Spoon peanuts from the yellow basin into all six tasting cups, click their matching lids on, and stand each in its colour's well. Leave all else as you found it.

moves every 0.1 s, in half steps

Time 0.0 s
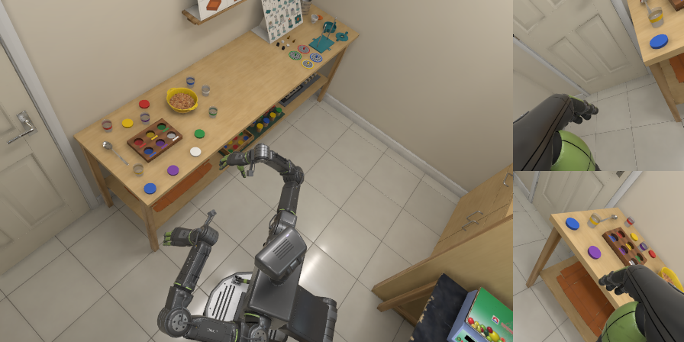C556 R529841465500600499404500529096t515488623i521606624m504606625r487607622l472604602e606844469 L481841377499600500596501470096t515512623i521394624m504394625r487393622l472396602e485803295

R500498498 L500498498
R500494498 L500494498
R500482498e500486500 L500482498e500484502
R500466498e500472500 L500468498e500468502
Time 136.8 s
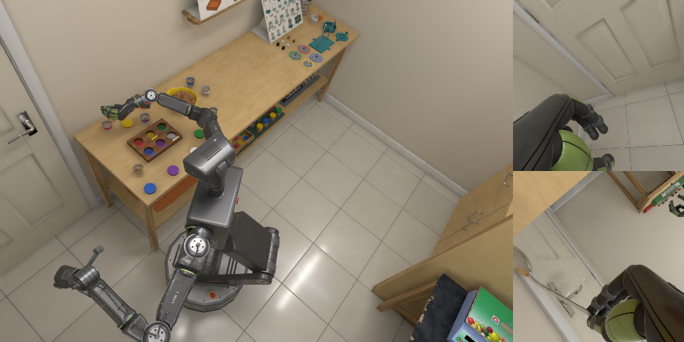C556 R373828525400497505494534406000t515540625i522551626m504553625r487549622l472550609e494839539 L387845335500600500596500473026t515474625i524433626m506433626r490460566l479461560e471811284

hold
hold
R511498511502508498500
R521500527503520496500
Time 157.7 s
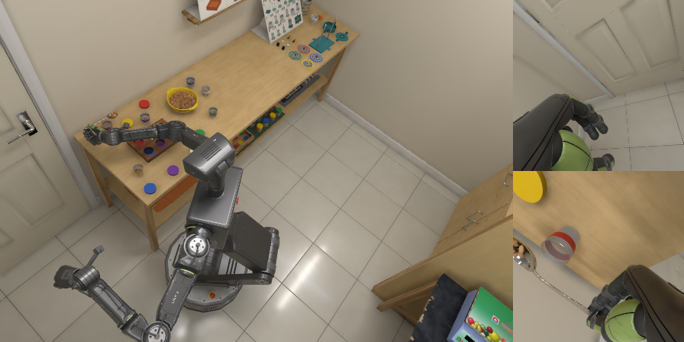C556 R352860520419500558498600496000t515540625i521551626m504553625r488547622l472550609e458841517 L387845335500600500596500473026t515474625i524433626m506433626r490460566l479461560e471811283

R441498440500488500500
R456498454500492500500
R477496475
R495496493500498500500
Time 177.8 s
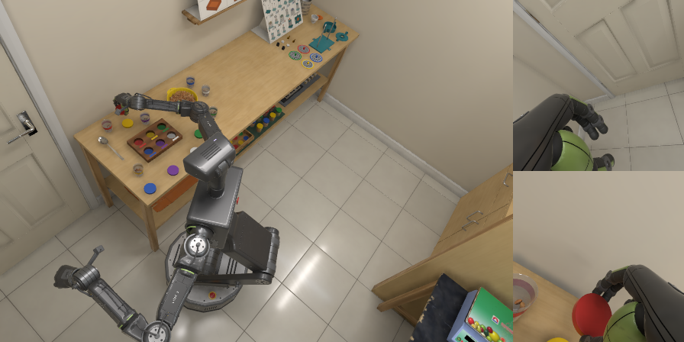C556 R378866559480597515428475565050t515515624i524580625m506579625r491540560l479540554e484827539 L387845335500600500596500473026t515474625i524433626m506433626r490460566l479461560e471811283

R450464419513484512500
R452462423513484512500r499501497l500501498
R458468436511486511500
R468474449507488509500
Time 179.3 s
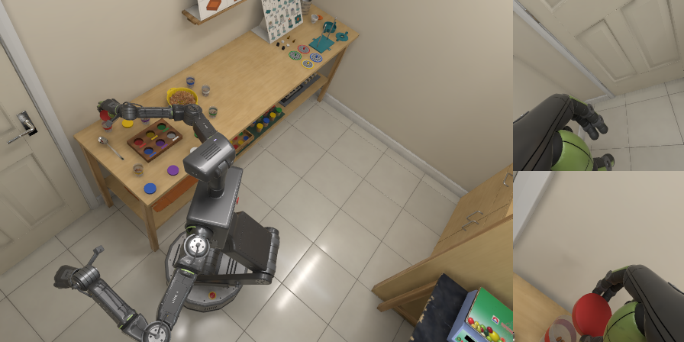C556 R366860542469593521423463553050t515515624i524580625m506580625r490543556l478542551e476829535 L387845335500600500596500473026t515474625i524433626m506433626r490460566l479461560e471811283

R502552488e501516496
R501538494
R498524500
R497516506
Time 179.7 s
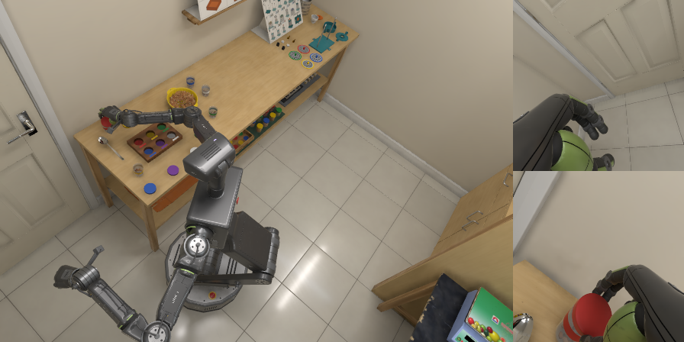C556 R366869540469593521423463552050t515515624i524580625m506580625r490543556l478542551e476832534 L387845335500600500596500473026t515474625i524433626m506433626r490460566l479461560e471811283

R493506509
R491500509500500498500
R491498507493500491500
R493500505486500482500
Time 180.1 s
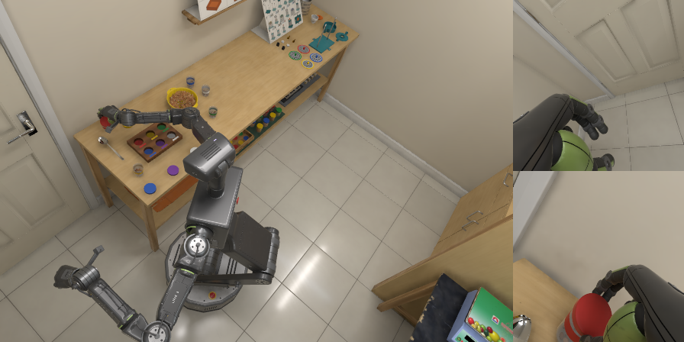C556 R364871541471594520423465553050t515515624i524580625m506580625r490543556l478542551e473832532 L387845335500600500596500473026t515474625i524433626m506433626r490460566l479461560e471811283

R495500505483500476500
R496502503481500473500
R496502503481500473500
R496502503483500476500
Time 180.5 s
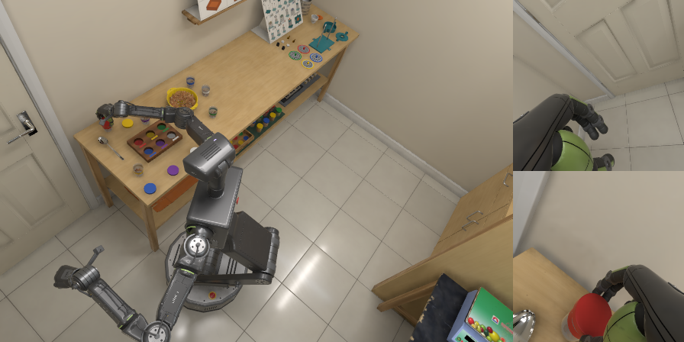C556 R363872542489599508418486556050t515515624i524580625m506580625r490543556l478542551e465828527 L387845335500600500596500473026t515474625i524433626m506433626r490460566l479461560e471811283

R500502500488500482500
R504504499493500491500
R506510499
R504516501
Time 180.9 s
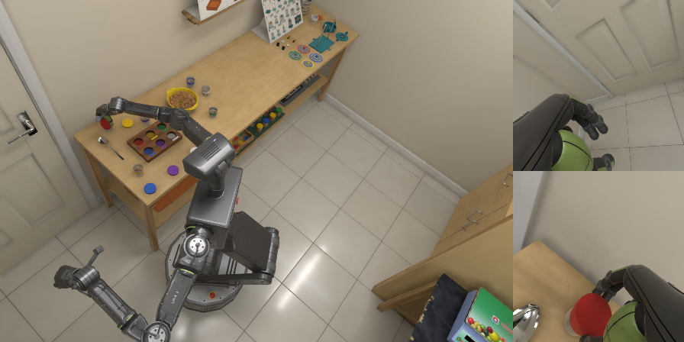C556 R363873542500600500418500557050t515515624i524580625m506580625r490543556l478542551e461827524 L387845335500600500596500473026t515474625i524433626m506433626r490460566l479461560e471811283

R502520500
R502528500
R502536500
R502542500
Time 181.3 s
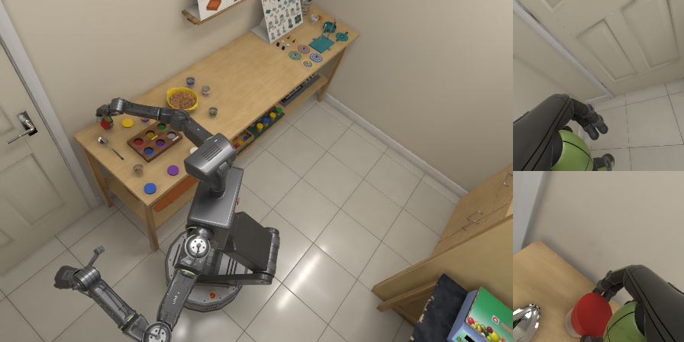C556 R363874542498600500418498557050t514515624i524580625m506579625r490543556l478542551e461828524 L387845335500600500596500473026t515474625i524433626m506433626r490460566l479461560e471811284

R504540501
R504540501
R504538501
hold
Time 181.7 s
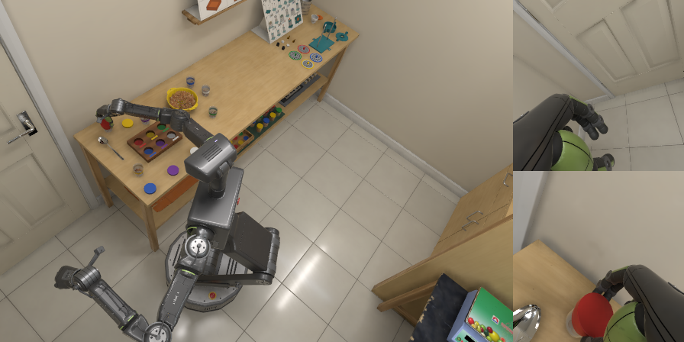C556 R363875542497600501418497557050t514514624i524580625m506579624r490543556l478542551e461828524 L387845335500600500596500473026t515474625i524433626m506433626r490460566l479461560e471811284

R504534501
R504516501
R504496501
R504474499e497476506
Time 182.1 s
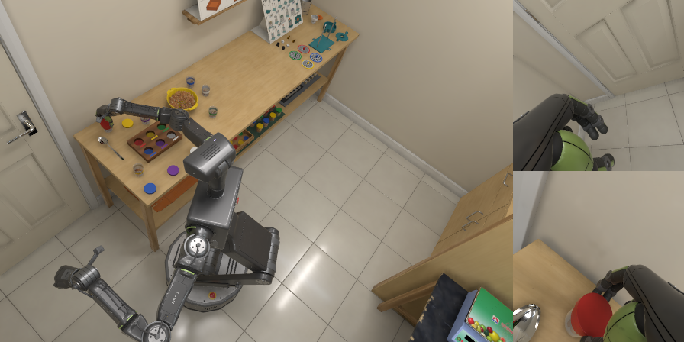C556 R363874542500600500418500557050t514514624i524580625m506579625r490543556l478542551e461828524 L387845335500600500596500473026t515474625i524433626m506433626r490460566l479461560e471811283

R508450497e503468510
R534434486500500500500e527478528
R562440474
R581462468
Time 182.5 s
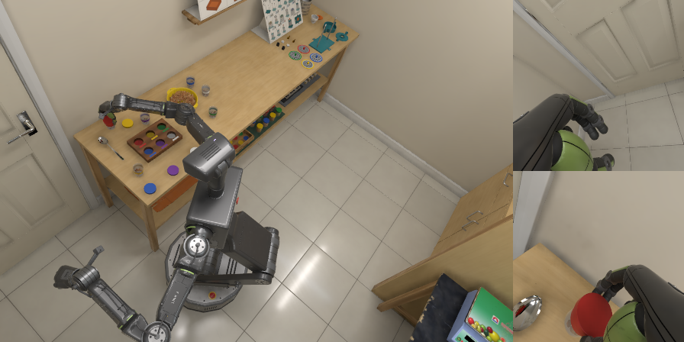C556 R372862538499600500418499557050t514514624i524580625m506579625r490543556l478542551e467823530 L387845335500600500596500473026t515474625i524433626m506433626r490460566l479461560e471811283

R590484463
R594496460
R594498458
R594500458
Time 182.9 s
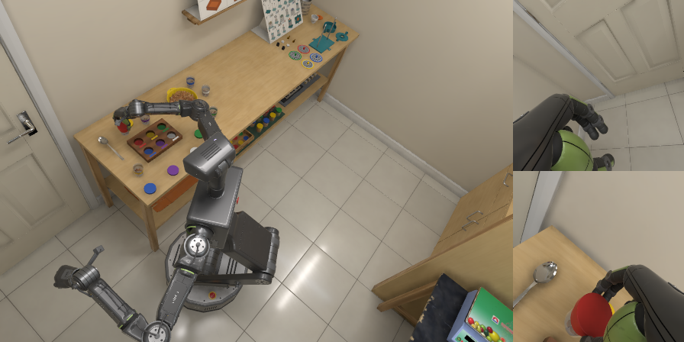C556 R392861529499600500418499557050t514514624i524580625m506579625r490543556l478542551e483824539 L387845335500600500596500473026t515474625i524433626m506433626r490460566l479461560e471811283

R590500459e563490525
R573502467e554490519
R554504477e535494511
R530504488e518498504
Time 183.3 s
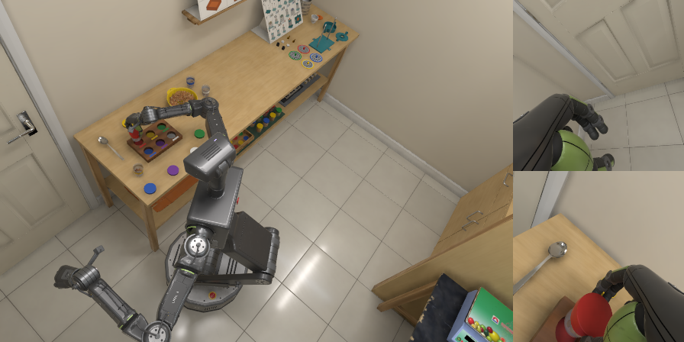C556 R406862523500600500418500557050t514514624i524580625m506579625r490543556l478542551e495822543 L387845335500600500596500473026t515474625i524433626m506433626r490460566l479461560e471811283

Re504496501
hold
hold
hold
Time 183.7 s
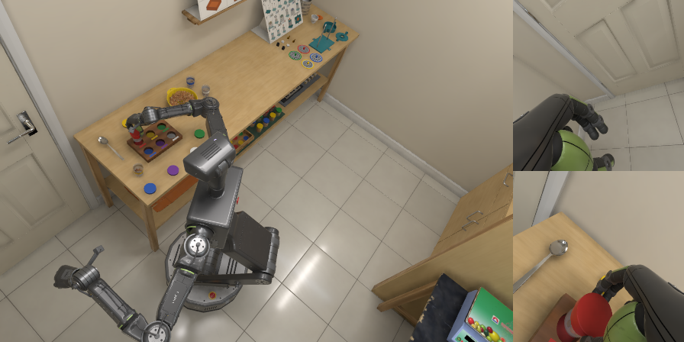C556 R406862523500600500418500557050t514514624i524580625m506579625r490543556l478542551e495822544 L387845335500600500596500473026t515474625i524433626m506433626r490460566l479461560e471811283

hold
hold
R508512497503500504500
R515526494505500507500
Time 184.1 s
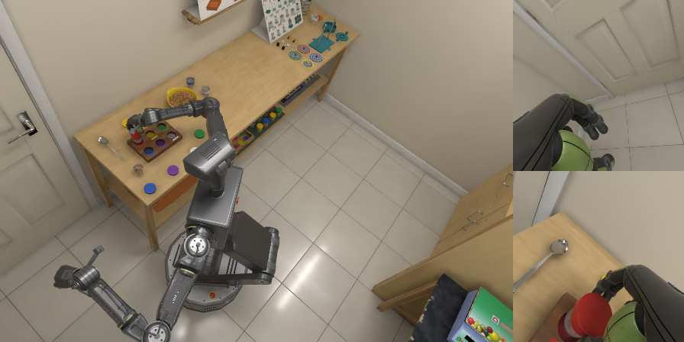C556 R407864522498600501418498557050t514514624i524580625m506579625r490543556l478542551e496822544 L387845335500600500596500473026t515474625i524433626m506433626r490460566l479461560e471811283

R513530496t502534491
R506526501502500502500
R502526500
R502524500
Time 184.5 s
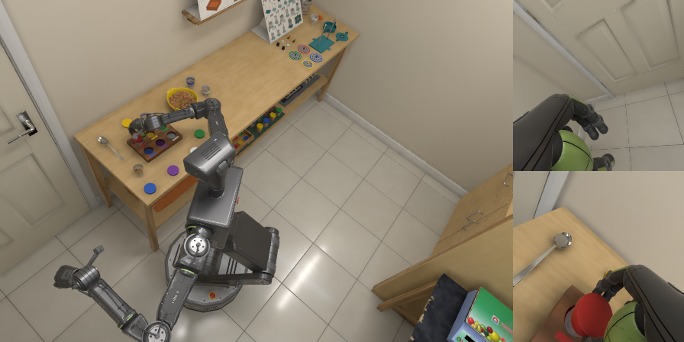C556 R408870522497600502418496556050t513515624i524580625m506579625r490543556l478542551e498824544 L387845335500600500596500473026t515474625i524433626m506433626r490460566l479461560e471811283

R502514500
R502504500
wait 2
Rt502518497i499491499m500492498
R502496500t501500500i500499500m500499500
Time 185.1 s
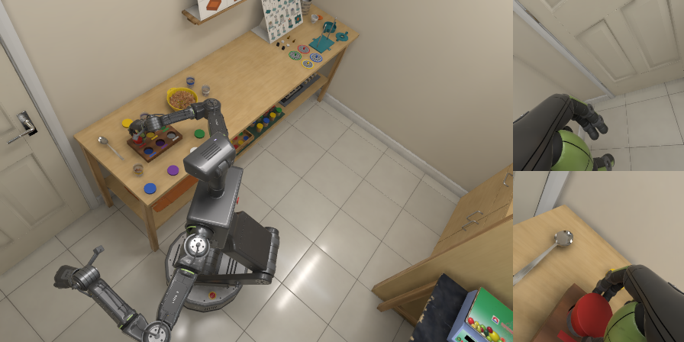C556 R408872522497600502418496556051t513514624i524580625m506580625r490543556l478542551e498824544 L387845335500600500596500473026t515474625i524433626m506433626r490460566l479461560e471811283

Rt500498500i500502500m500502500
Rt500496500i500504500m500504500
Rt500490500i500511500m500511500r500499502l500499501
Rt501488500i500512500m500513500r500496504l500500503
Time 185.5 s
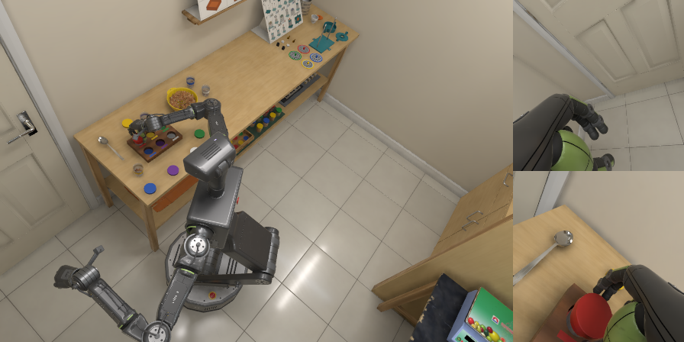C556 R408871522497600502418496556067t513506624i524588625m506587625r490543557l478541552e498824544 L387845335500600500596500473026t515474625i524433626m506433626r490460566l479461560e471811283

Rt501493500i500506500m500507500r500499505l500499504
Rt501498500m500501500r500499503l501497504
Rt501501500r500501504l501498505
Rt501501500r500500504
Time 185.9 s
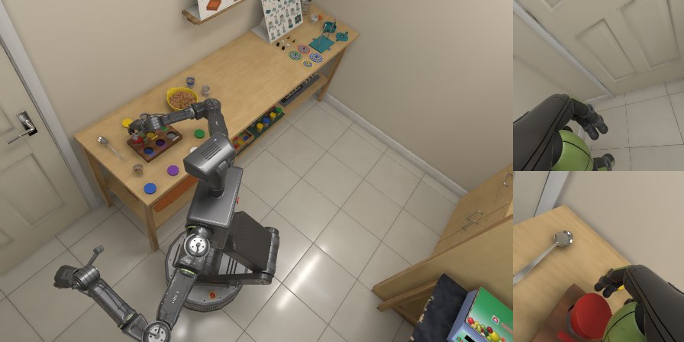C556 R408871522497600502418496556074t515502624i524592625m506591625r490541562l479539557e498824544 L387845335500600500596500473026t515474625i524433626m506433626r490460566l479461560e471811283

R500486500
R502466500r500500502l500500502
R492454513
R477458537498500500500r500499501
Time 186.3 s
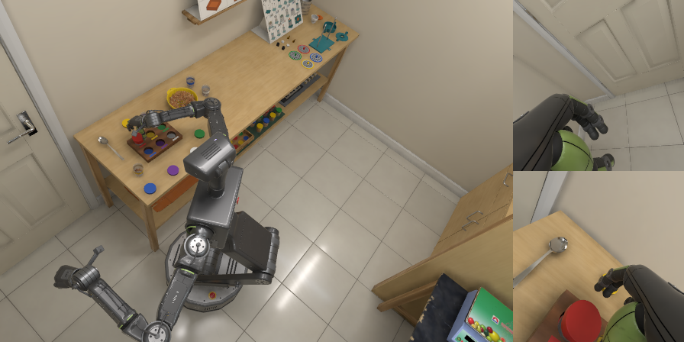C556 R406865524497600502418496556074t515502624i524592625m506591625r490541565l478539560e498823544 L387845335500600500596500473026t515474625i524433626m506433626r490460566l479461560e471811283

R460470559r500499501
R450484572498500498500
R447496578
R447498578498500498500
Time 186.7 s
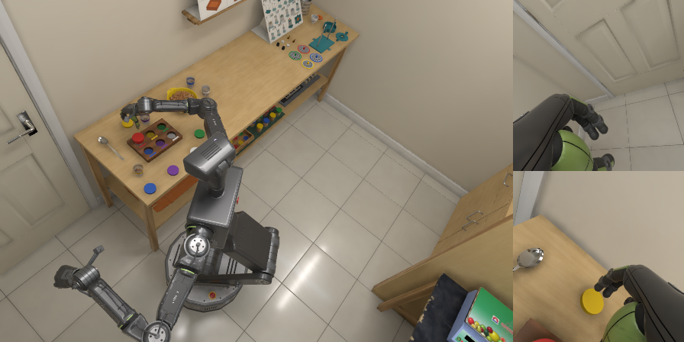C556 R395862540499600501417499556074t515502624i524592625m506591625r490540566l478539560e493823543 L387845335500600500596500473026t515474625i524433626m506433626r490460566l479461560e471811283

R449504578
R450516576500500500500e458502484
R460530561500500500500e462504485
R475542537
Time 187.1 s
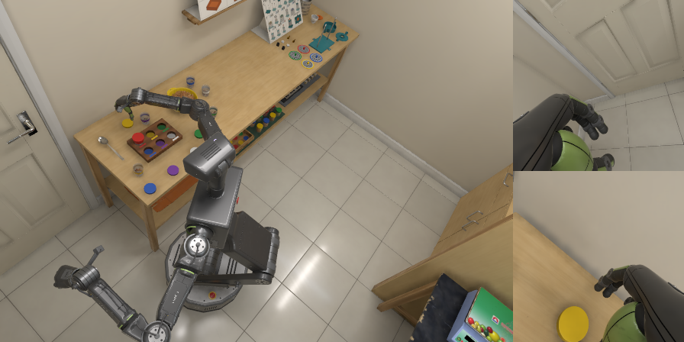C556 R385867554500600499417501556074t515502624i524592625m506591625r490540566l478539560e483823539 L387845335500600500596500473026t515474625i524433626m506433626r490460566l479461560e471811283

R490538517
R499518506
hold
hold
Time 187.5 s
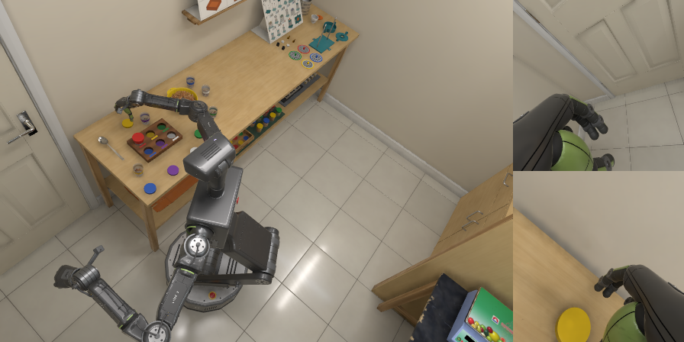C556 R385871556500600500417500556074t515502624i524592625m506591625r490540566l478539560e482825539 L387845335500600500596500473026t515474625i524433626m506433626r490460566l479461560e471811283

R504520499
R506542499
R508554499
R506552499
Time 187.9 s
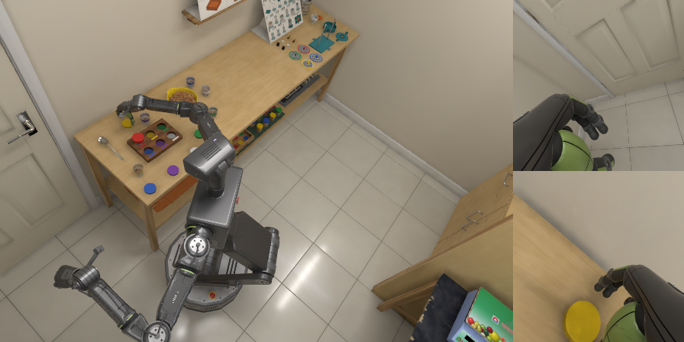C556 R385879555500600500417500556074t515502624i524592625m506591625r490540566l478539560e483828538 L387845335500600500596500473026t515474625i524433626m506433626r490460566l479461560e471811283

R504544499
R502534500
R502516500
R504510499
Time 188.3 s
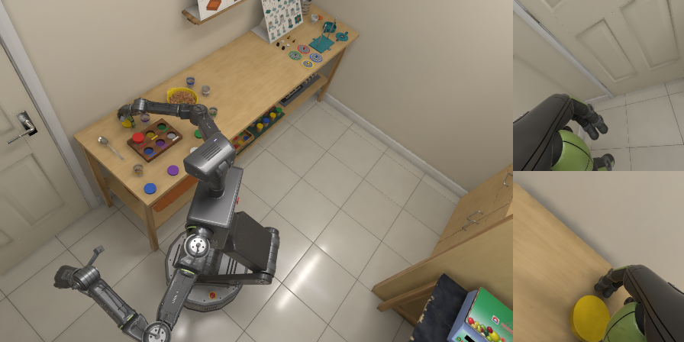C556 R386885555499600500418499557074t515502624i524592625m506591625r490540566l478539560e483830538 L387845335500600500596500473026t515474625i524433626m506433626r490460566l479461560e471811283

R502510498
hold
R502508498t500506500i499495500m501495501
R502504498
R502500498i500495500
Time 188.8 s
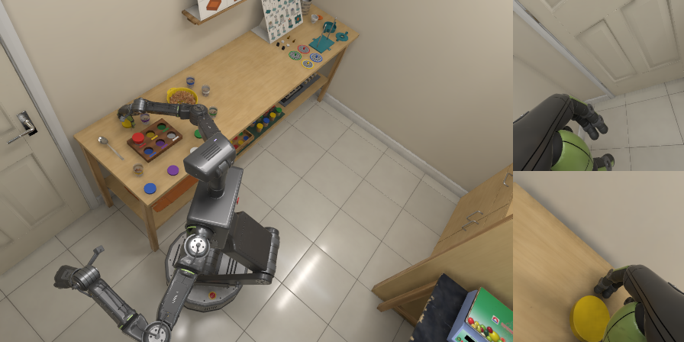C556 R386885555499600500418499557069t515505624i524588625m506589625r490540566l478539560e483830538 L387845335500600500596500473026t515474625i524433626m506433626r490460566l479461560e471811283

R503500496t500506500i500495500m500495500
R503500496t500505500i500495500m500495500
Rt500505500i500495500m500495500
Rt500505500i500495500m500495500
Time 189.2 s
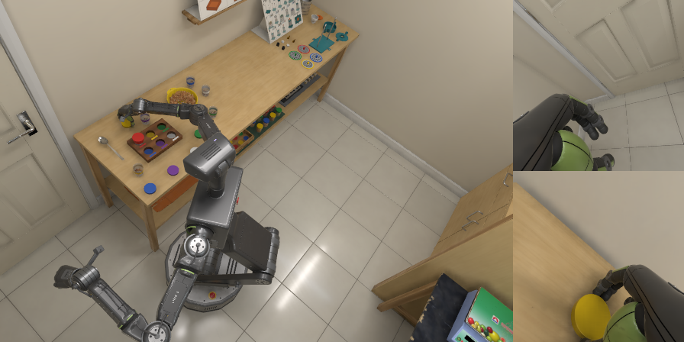C556 R386885555500600500417500556057t515511624i524582625m506584625r490540566l478539560e483830538 L387845335500600500596500473026t515474625i524433626m506433626r490460566l479461560e471811283

Rt500505500i500495500m500495500
R502494500t501500500i500501500m500495500
R502470500i500501500m500495500
R503440496m500495500
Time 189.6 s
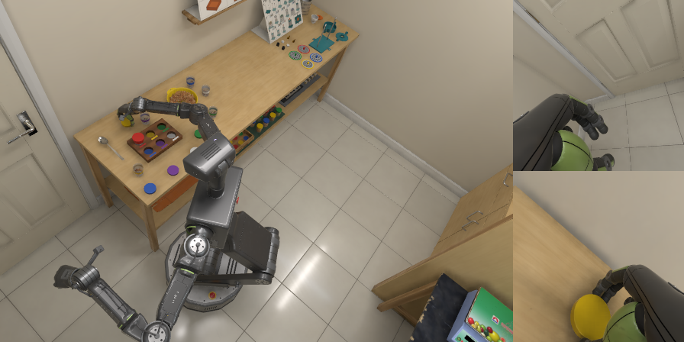C556 R386883555500600500417500556056t515510624i524582625m506580625r490540566l478539560e483830538 L387845335500600500596500473026t515474625i524433626m506433626r490460566l479461560e471811283

R511416479502500502500t500513499i499494499m500496499r500500499l501500499e513468512
R521408460503500504500t501527496i499487498m500491497r500500497l501500497e522468515
R533426436505500507500t502536492i499483498m499486496e532476516
R540450414507500509500r500500497l501500497
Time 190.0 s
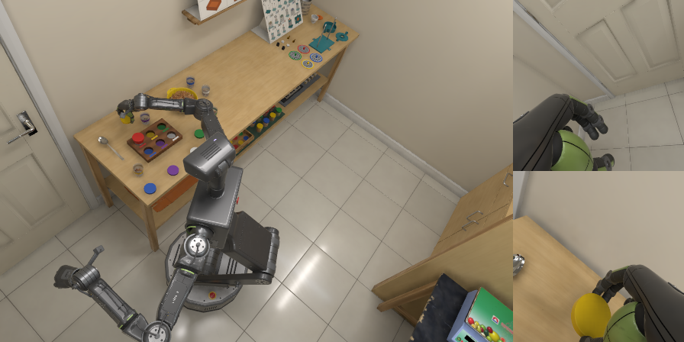C556 R390865544496600503418495556050t515514624i524580625m506578625r490540563l479539557e488824541 L387845335500600500596500473026t515474625i524433626m506433626r490460566l479461560e471811283

R543474401509500511500t502534492i498482498m499483496r500500497l501500497
R546486397509500511500i498481497
R546492395507500511500r500500497l500500498
R546492395507500511500t503534492i499482497r500500497l500500498
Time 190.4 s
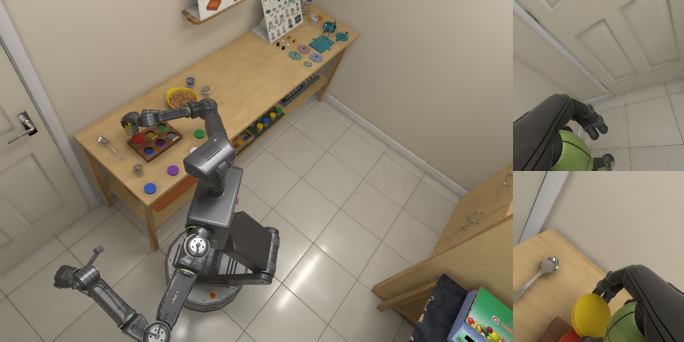C556 R400861522487599509419484556050t514514624i524580625m505578625r491540560l479539554e493824543 L387845335500600500596500473026t515474625i524433626m506433626r490460566l479461560e471811283

R546494395507500511500
R546494395507500511500r499501498l500501498e475510491
R546494395509500511500e460514485
R544494395509500511500e443518476
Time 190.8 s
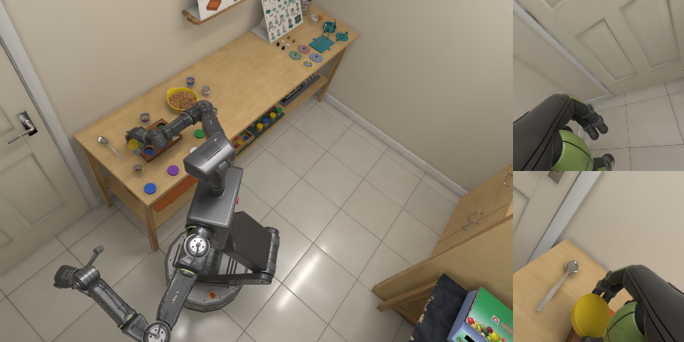C556 R408860503479597515420474555050t514514624i524579625m506578625r490540557l479540552e489826541 L387845335500600500596500473026t515474625i524433626m506433626r490460566l479461560e471811283

R544494395509500511500r500501499l500501499
R544492399507500511500
R535496420505500509500e429516456
R524498441503498504500r500502499l500501499e436464465
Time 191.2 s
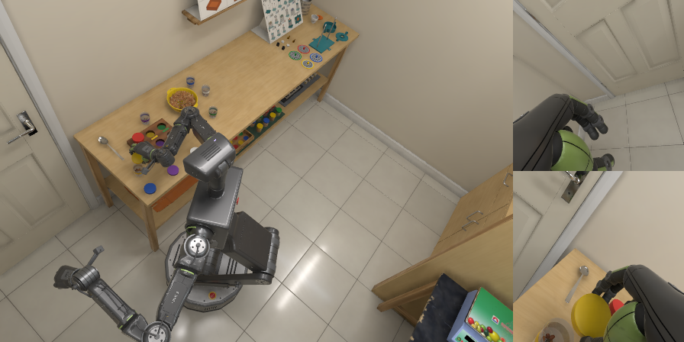C556 R417858481470593520423464553050t514514624i524579625m506578625r490541557l478541551e474831533 L387845335500600500596500473026t515474625i524433626m506433626r490460566l479461560e471811283

R518496456503498504500e439412472
R513496478502500502500e462424483
hold
hold
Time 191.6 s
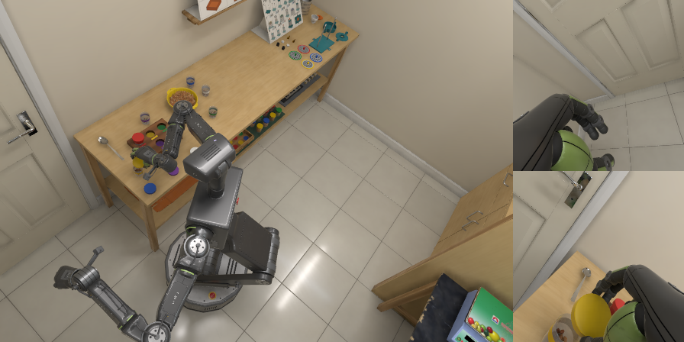C556 R419858477469593521423462552050t514514624i524579625m506578625r490543556l478542551e466818529 L387845335500600500596500473026t515474625i524433626m506433626r490460566l479461560e471812283

hold
hold
hold
R500524500
R498546500
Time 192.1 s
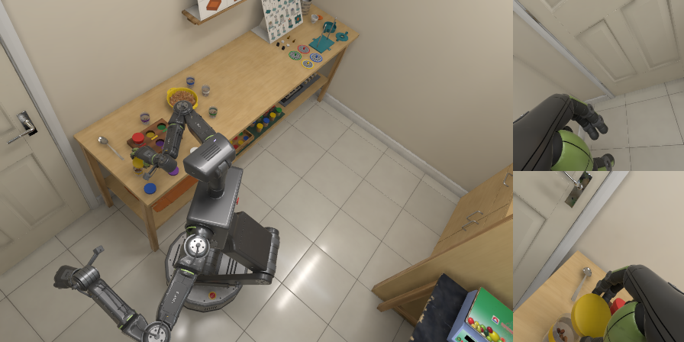C556 R419860477469593521423463552050t514514624i524579625m506578625r490543556l478542551e466819529 L387845335500600500596500473026t515474625i524433626m506433626r490460566l479461560e471812284

R498548502
R500538502
R500526502e499506496
R497516506
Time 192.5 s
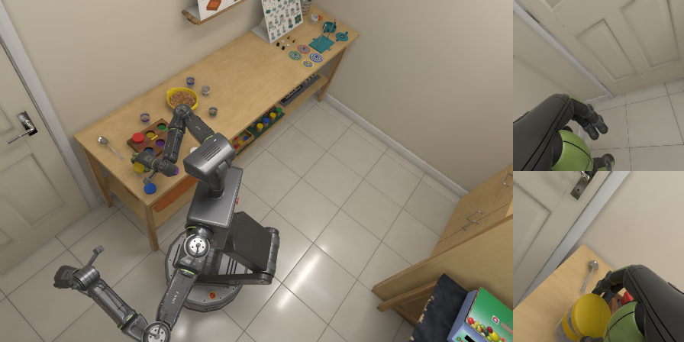C556 R418869477469593521423463552050t514514624i524579625m506578625r490543556l478542551e466824529 L387845335500600500596500473026t515474625i524433626m506433626r490460566l479461560e471811283

R493506507
R491502509
R493500509497500494500
R495500507492500487500
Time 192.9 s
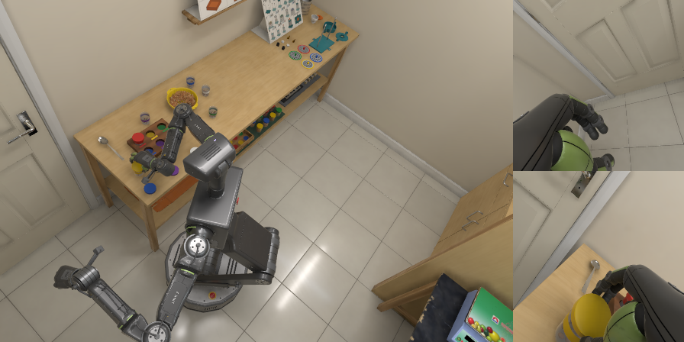C556 R416870478471594520422465552050t514514624i524579625m506578625r490543556l478542551e467823530 L387845335500600500596500473026t515474625i524433626m506433626r490460566l479461560e471811283

R495500507486500480500
R495502507483500476500
R495502505481500475500
R495502505481500475500
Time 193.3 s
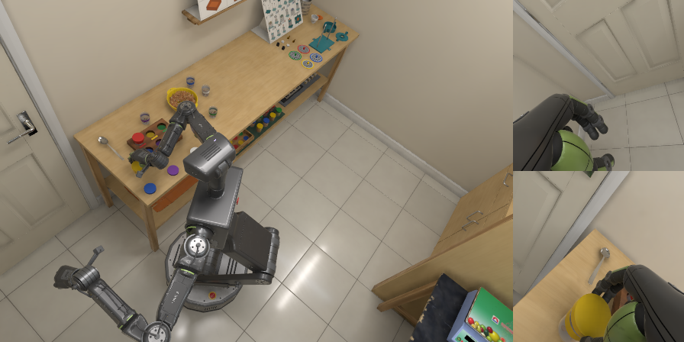C556 R416871479487599509418485556050t514514624i524579625m506578625r490543556l478542551e470821532 L387845335500600500596500473026t515474625i524433626m506433626r490460566l479461560e471811283

R495502505485500478500
R497502504488500484500
R502506500493500491500
R506512499
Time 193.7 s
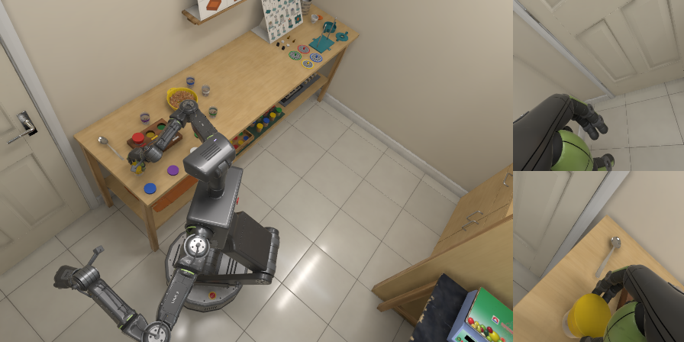C556 R415872479500600500417500556050t514514624i524579625m506578625r490543556l478542551e472820534 L387845335500600500596500473026t515474625i524433626m506433626r490460566l479461560e471811283

R506516499
R504518501
R504524501
R504530501
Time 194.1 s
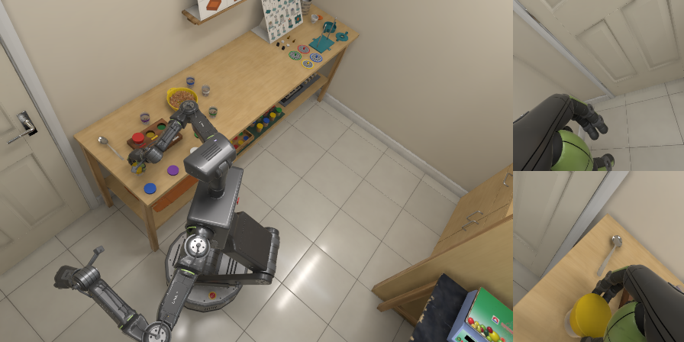C556 R415874479499600500418499557050t513514624i524579625m505578625r490543556l478542551e472822534 L387845335500600500596500473026t515474625i524433626m506433626r490460566l479461560e471811283

hold
hold
hold
R506504501e498490500
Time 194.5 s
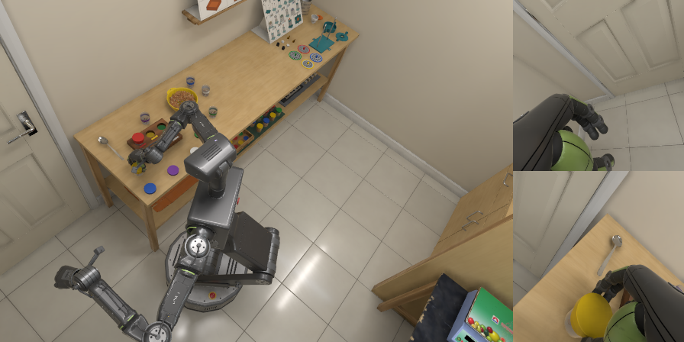C556 R415874479498600500418498557050t513514624i524579625m505577625r490543556l478542551e472822534 L387845335500600500596500473026t515474625i524433626m506433626r490460566l479461560e471811283

R506480501
R504446503
R503416508
R506410533
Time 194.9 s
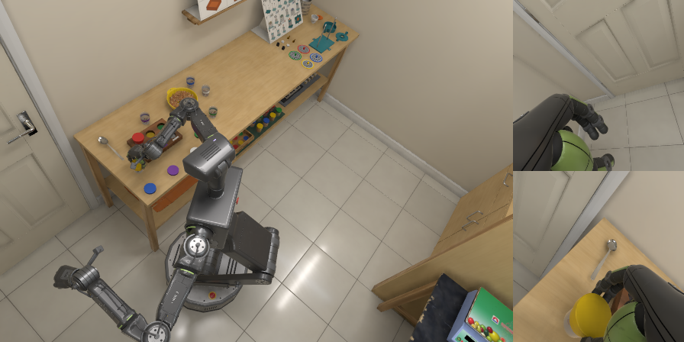C556 R416864480500600500417500556050t513514624i524579625m505577625r490543556l478542551e472816534 L387845335500600500596500473026t515474625i524433626m506433626r490460566l479461560e471812283

R508418562
R509446586
R509474602
R510490610e596498535
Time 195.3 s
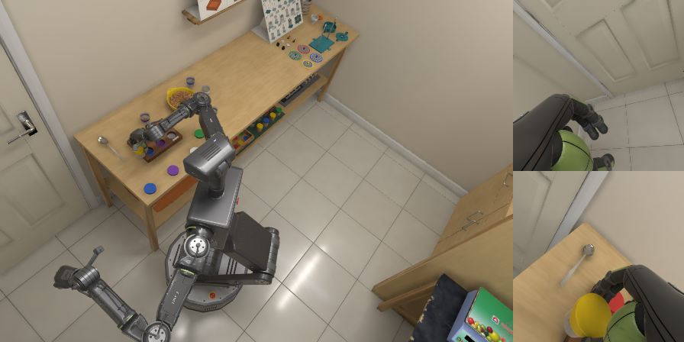C556 R417852496500600500417500556050t513514624i524579625m505577625r490543556l478542551e487812541 L387845335500600500596500473026t515474625i524433626m506433626r490460566l479461560e471811283

R509496612e593496526
R510498610
R510502608
R510508608
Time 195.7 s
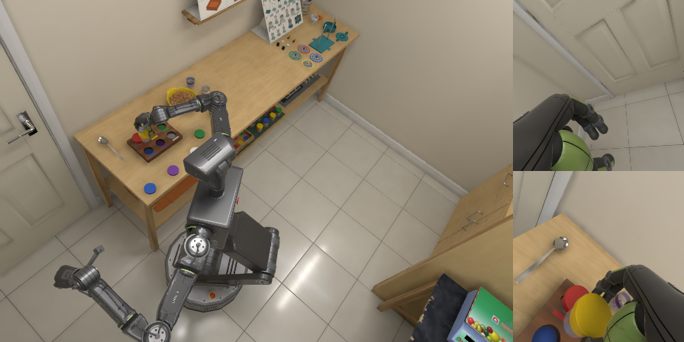C556 R418852520500600500417500556050t513514624i524579625m505577625r490543556l478542551e505812546 L387845335500600500596500473026t515474625i524433626m506433626r490460566l479461560e471811283

R509522602
R506540573
R505552541
R502534516
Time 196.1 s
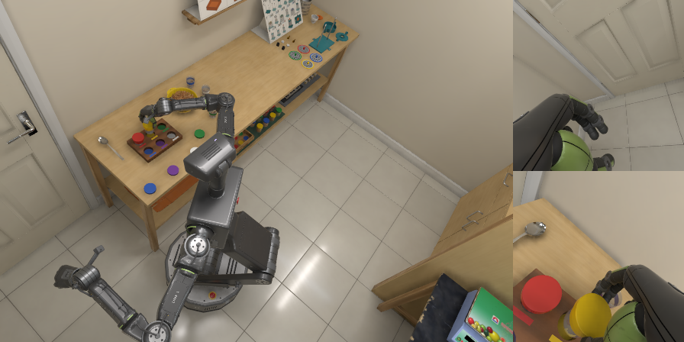C556 R420860537500600500417500556050t513514624i524579625m505577625r490543556l478542551e514814546 L387845335500600500596500473026t515474625i524433626m506433626r490460566l479461560e471811283

R500510502
hold
hold
hold
